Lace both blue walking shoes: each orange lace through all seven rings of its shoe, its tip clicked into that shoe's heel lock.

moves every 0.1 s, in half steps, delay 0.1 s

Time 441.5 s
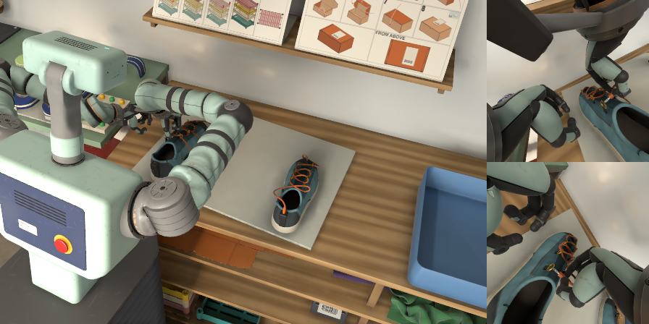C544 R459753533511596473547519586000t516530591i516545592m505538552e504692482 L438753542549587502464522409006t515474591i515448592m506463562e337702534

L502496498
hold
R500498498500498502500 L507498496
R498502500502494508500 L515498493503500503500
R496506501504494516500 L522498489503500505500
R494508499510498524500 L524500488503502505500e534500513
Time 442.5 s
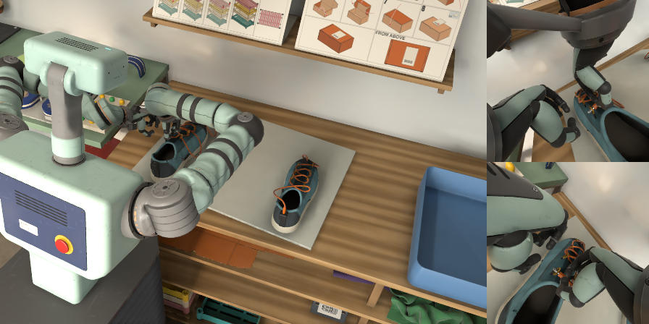C544 R457755534491598481540521589000t516530591i516545592m505538552e512699478 L444753539544590504462523410006t515474591i515448592m506463562e346703538

Ri502491494 L501496496
hold
hold
hold
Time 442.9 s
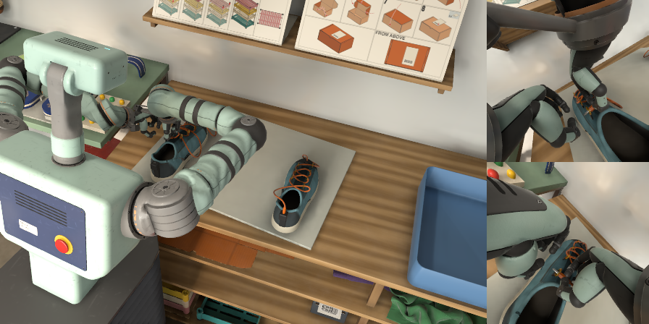C544 R456756534488598482539521590000t515530591i516545592m505537553e513700477 L445754539543590504461523411006t514474591i515448592m506463562e348703538

hold
hold
R502496498
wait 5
R499496496503500505500 L503498497
R499496496505500511500 L507500494500500502500
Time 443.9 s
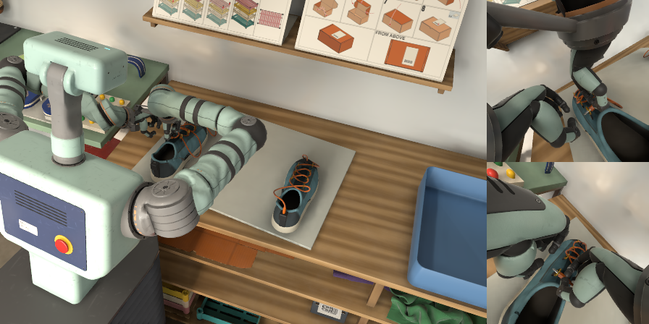C544 R456756534488598482539521590000t515530591i516545592m505537553e513700477 L445754539543590504461523411006t515474591i515448592m506463562e348703538

R498498498505500515500 L511504493
R496498499508500517500 L513504493501498504500
R494500499507500515500 L515504493
R494498501505500511500 L513504493503500503500
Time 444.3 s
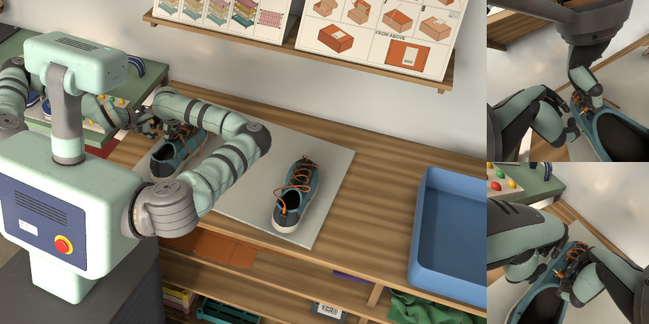C544 R455756534478597487537521590000t515530591i516545592m505537553e517704475 L447755538541591505461522410006t515474591i515448592m506463562e351704539

R494498499502500508500 L509504494
L505504497
hold
hold
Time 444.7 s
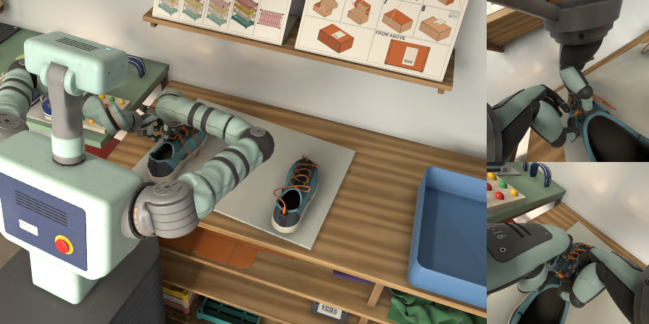C544 R454756535473596489536521591000t515530591i516545592m505537553e518706473 L449756537540592506461523411006t515474591i515448592m506463562e354706539

hold
Lt500495500i501506500
hold
Lt500495500i500506500
Lt500497500i500506499
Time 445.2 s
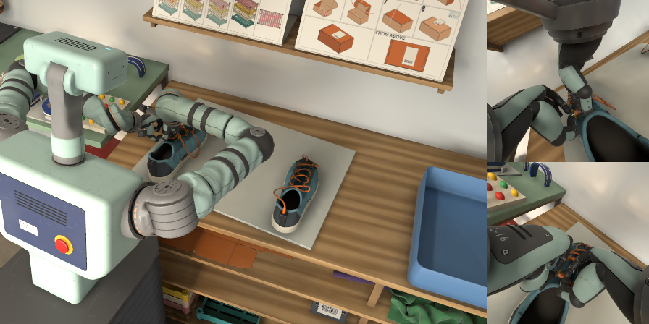C544 R454756535473596489536521591000t515530591i516545592m505537553e518706474 L449756537540592506461523411000t515471591i516452592m506463562e354706539

Lt500502499i500501499
Lt500500498i500502498
Lt501497497i501504497m500500498
Lt501492496i501507496m500500497
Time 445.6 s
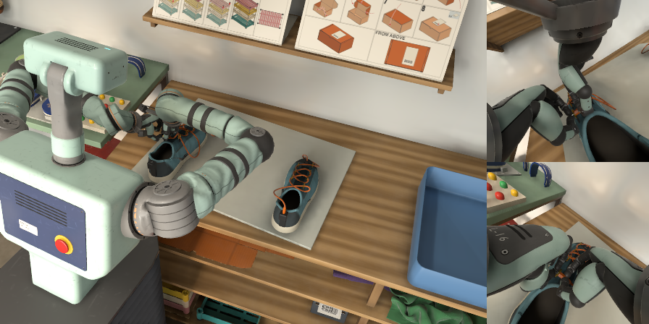C544 R454756535473596489536521591000t515530591i516545592m505537553e518706474 L449756537540592506461523411000t515469589i516456590m506463561e354706539

Lt501494498i501505498
Lm500500497
Lt501494498i501506497
Lt500497499i500503499m500500499
L498498498t500500499i500500499m500500502
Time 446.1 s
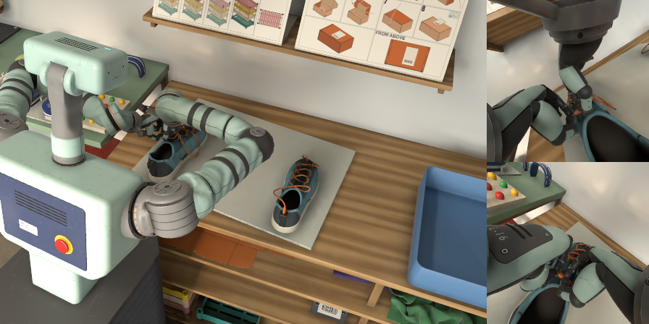C544 R454756535473596489536521591000t515530591i516545592m505537553e518706474 L449756537540592506461523411000t515468590i516457591m506463558e354706539

R502496498 L494494499t500501500i500499500m500500502
R505496497 L488488501t500502500i500498500
R507496494 L486484501t500503500i500497500
R505498495 L485484499t500505500i499493500m500500501
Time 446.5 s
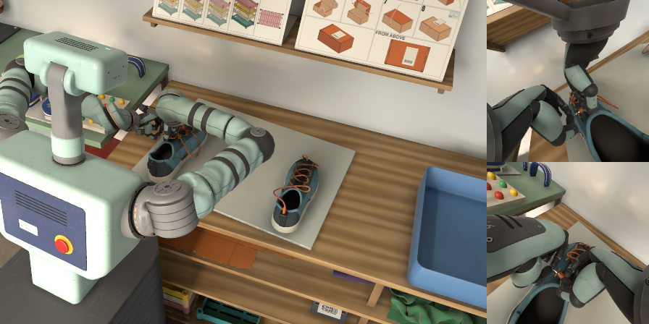C544 R455756535473596489536521591000t515530591i516545592m505537553e518706473 L448755538540591506461523411000t515470590i516456591m506463559e353705539

R503498497 L490488500t500503500i499493500m500500502
R503496497 L494492499t500502501i499495501
Lm499500502
hold
